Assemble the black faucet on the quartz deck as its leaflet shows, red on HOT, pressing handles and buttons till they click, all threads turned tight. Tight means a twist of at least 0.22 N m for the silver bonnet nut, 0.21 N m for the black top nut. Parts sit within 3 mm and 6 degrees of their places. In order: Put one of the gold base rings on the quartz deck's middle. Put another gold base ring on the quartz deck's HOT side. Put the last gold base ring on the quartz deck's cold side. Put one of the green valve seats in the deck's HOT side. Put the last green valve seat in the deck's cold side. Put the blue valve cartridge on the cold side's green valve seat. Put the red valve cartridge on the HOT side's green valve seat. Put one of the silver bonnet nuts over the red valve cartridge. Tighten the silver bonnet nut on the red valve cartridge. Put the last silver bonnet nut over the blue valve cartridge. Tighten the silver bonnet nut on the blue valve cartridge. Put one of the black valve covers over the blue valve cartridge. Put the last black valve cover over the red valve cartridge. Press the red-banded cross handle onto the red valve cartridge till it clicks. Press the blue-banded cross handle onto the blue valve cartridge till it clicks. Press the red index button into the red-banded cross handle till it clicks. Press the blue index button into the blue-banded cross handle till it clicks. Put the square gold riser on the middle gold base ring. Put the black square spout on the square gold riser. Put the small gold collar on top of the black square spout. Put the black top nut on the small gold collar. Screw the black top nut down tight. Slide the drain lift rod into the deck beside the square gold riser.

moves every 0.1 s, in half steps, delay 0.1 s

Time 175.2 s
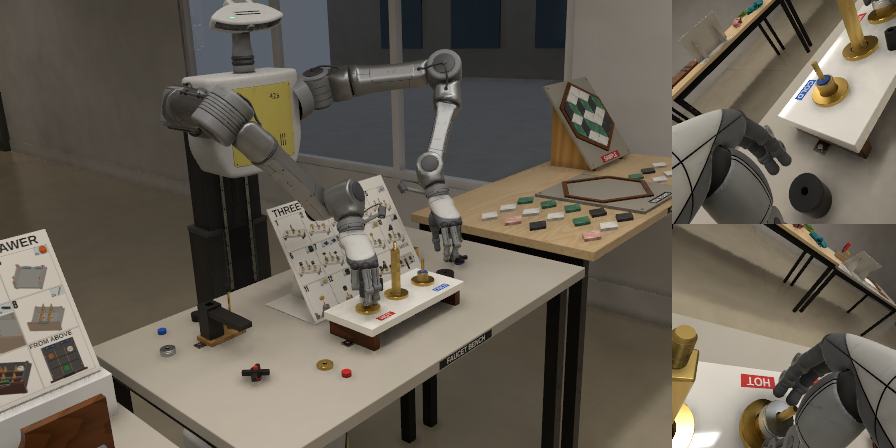C518 R508656606499600500530500405041t514522634i526579636m507579635r489543571e435550610 L562658677500600500469500595061t512488634i525410635m507410635r489457571e576548763

R496498501502400498500
R496498501502398498500e438498480
R496500501504398497500
R498498502504400497500
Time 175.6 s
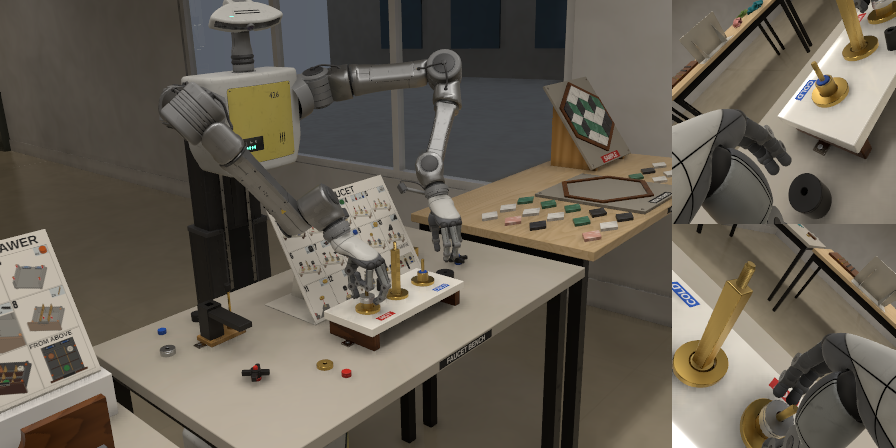C518 R508656606499600499588500452041t514522634i526579636m507579635r489543571e421548605 L561659677500600500469500595061t512488634i525410635m507410635r489457571e576548763

R496498503502400498500
R496498501502400500500
R496498501502400500500
R498498500502400500500
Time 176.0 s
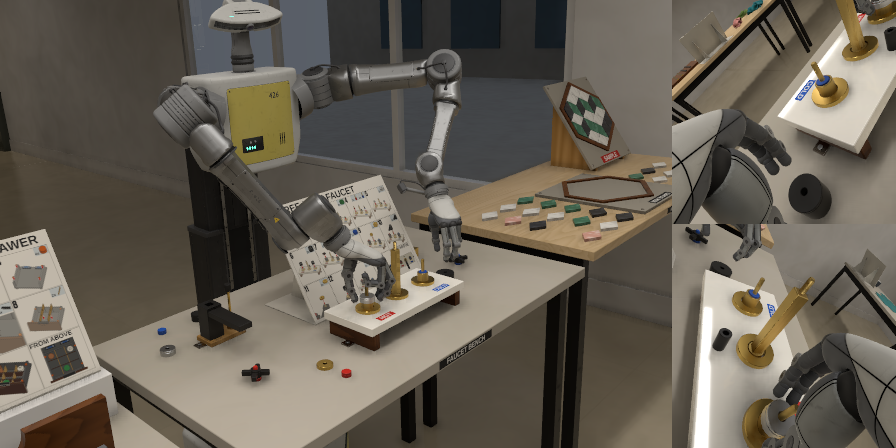C518 R508656606500600499597501525041t514522634i526579636m507579635r489543571e417549604 L561658677500600500469500595061t512488634i525410635m507410635r489457571e576548763

R498498502502400502500
R498498502502400502500e569560523 Le499502494
R496498503502400502500
R494498501500400502500e583576539
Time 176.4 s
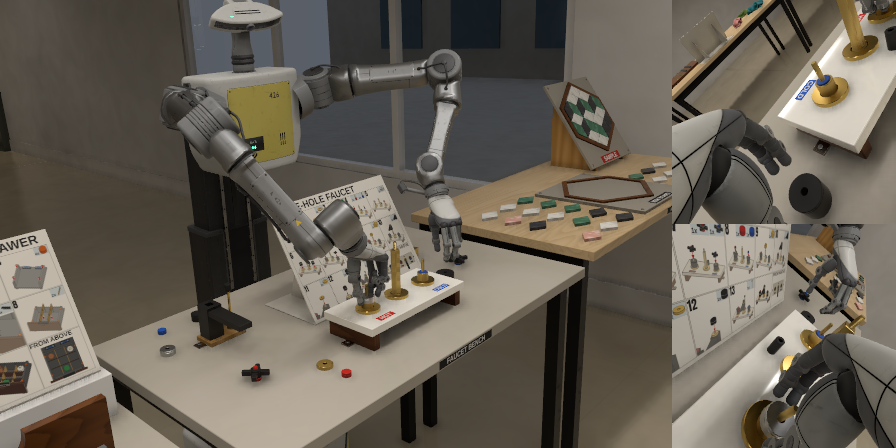C518 R507656607501600499553500585041t514522634i526579636m507579635r489543571e427556607 L562659677500600500469500595061t512488634i525410635m507410635r489457571e576548763

R498496502500400502500
R496500503501400504500e596584567
R497500505499400504500
R495498505499424504500
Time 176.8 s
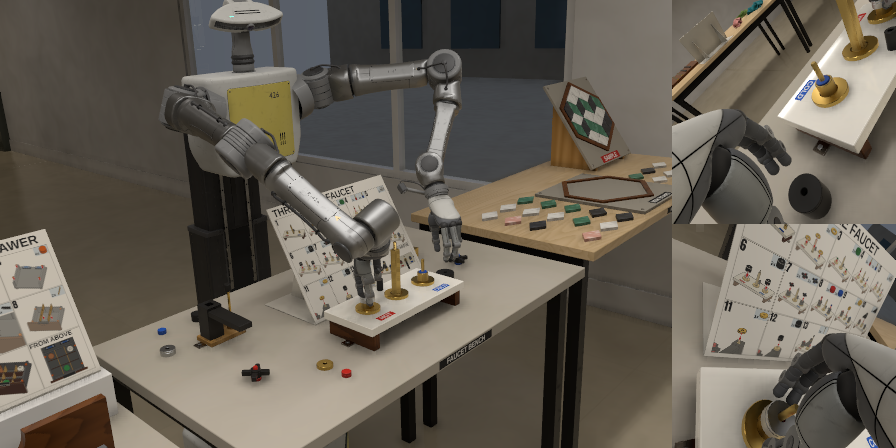C518 R507656606501600500480500598041t514522634i526579636m507579635r489543571e444569616 L561659677500600500469500595061t512488634i525410635m507410635r489457571e576548763

R497494505498464502500
hold
hold
hold
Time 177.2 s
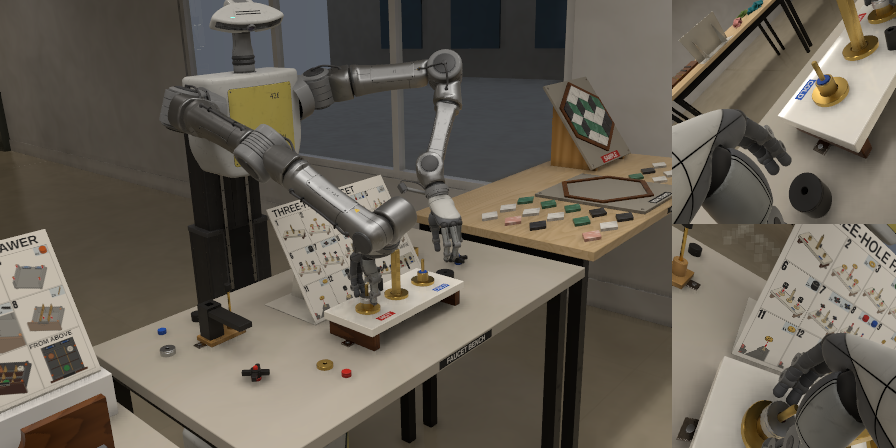C518 R507656606500600500456500590041t514522634i526579636m507579635r489543571e453574623 L562659677500600500469500595061t512488634i525410635m507410635r489457571e576548763

hold
Rt500502500i500498500m500499500
Rt501505500i500494500m500495500
R496496503
